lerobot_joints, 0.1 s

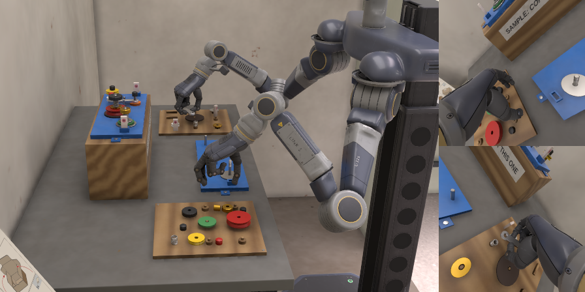R joints 57 54 -50 94 57 -87 -15, 532 -294 43, 2 -2 -100, 89 46 1, 4, tips 18 33 106, 18 58 108, 6 45 63, -10 42 56, -22 41 51. L joints 53 48 -55 118 37 -100 23, 469 226 59, 0 0 -100, -100 8 0, 62, tips 15 -8 124, 23 -85 126, 6 -85 125, -10 -40 66, -21 -39 60. Torso joints 491. Base. Camera 588 1461 693, -9 -91 -40, -100 9 2
{"right_j1.pos": 56.5, "right_j2.pos": 53.6, "right_j3.pos": -50.1, "right_j4.pos": 93.8, "right_j5.pos": 56.8, "right_j6.pos": -87.1, "right_j7.pos": -14.8, "right_grip.pos": 4, "right_thumb_x.pos": 17.9, "right_thumb_y.pos": 33.0, "right_thumb_z.pos": 106.3, "right_index_x.pos": 18.3, "right_index_y.pos": 58.5, "right_index_z.pos": 108.1, "right_middle_x.pos": 6.5, "right_middle_y.pos": 44.8, "right_middle_z.pos": 63.0, "right_ring_x.pos": -10.2, "right_ring_y.pos": 42.1, "right_ring_z.pos": 56.0, "right_little_x.pos": -21.7, "right_little_y.pos": 40.7, "right_little_z.pos": 51.2, "left_j1.pos": 52.9, "left_j2.pos": 47.7, "left_j3.pos": -54.8, "left_j4.pos": 117.6, "left_j5.pos": 37.3, "left_j6.pos": -100.2, "left_j7.pos": 23.3, "left_grip.pos": 64, "left_thumb_x.pos": 15.1, "left_thumb_y.pos": -8.5, "left_thumb_z.pos": 124.4, "left_index_x.pos": 23.5, "left_index_y.pos": -85.5, "left_index_z.pos": 125.6, "left_middle_x.pos": 6.5, "left_middle_y.pos": -85.2, "left_middle_z.pos": 125.3, "left_ring_x.pos": -9.9, "left_ring_y.pos": -40.4, "left_ring_z.pos": 66.0, "left_little_x.pos": -21.0, "left_little_y.pos": -38.8, "left_little_z.pos": 59.6, "t1.pos": 491.4, "forward.pos": 0.0, "left.pos": 0.0, "turn_left.pos": 0.0}

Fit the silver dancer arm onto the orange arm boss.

{"right_j1.pos": 54.8, "right_j2.pos": 53.1, "right_j3.pos": -50.6, "right_j4.pos": 96.6, "right_j5.pos": 60.3, "right_j6.pos": -88.9, "right_j7.pos": -18.7, "right_grip.pos": 0, "right_thumb_x.pos": 18.6, "right_thumb_y.pos": 40.4, "right_thumb_z.pos": 102.9, "right_index_x.pos": 20.6, "right_index_y.pos": 49.5, "right_index_z.pos": 103.7, "right_middle_x.pos": 6.5, "right_middle_y.pos": 44.8, "right_middle_z.pos": 62.9, "right_ring_x.pos": -10.1, "right_ring_y.pos": 43.5, "right_ring_z.pos": 55.5, "right_little_x.pos": -21.1, "right_little_y.pos": 40.4, "right_little_z.pos": 51.5, "left_j1.pos": 53.9, "left_j2.pos": 48.2, "left_j3.pos": -53.5, "left_j4.pos": 115.8, "left_j5.pos": 35.1, "left_j6.pos": -100.8, "left_j7.pos": 25.0, "left_grip.pos": 65, "left_thumb_x.pos": 15.2, "left_thumb_y.pos": -8.6, "left_thumb_z.pos": 124.4, "left_index_x.pos": 23.4, "left_index_y.pos": -85.5, "left_index_z.pos": 125.7, "left_middle_x.pos": 6.5, "left_middle_y.pos": -85.5, "left_middle_z.pos": 125.3, "left_ring_x.pos": -9.9, "left_ring_y.pos": -40.4, "left_ring_z.pos": 66.1, "left_little_x.pos": -21.6, "left_little_y.pos": -39.0, "left_little_z.pos": 59.1, "t1.pos": 491.3, "forward.pos": -0.2, "left.pos": 0.2, "turn_left.pos": 0.0}
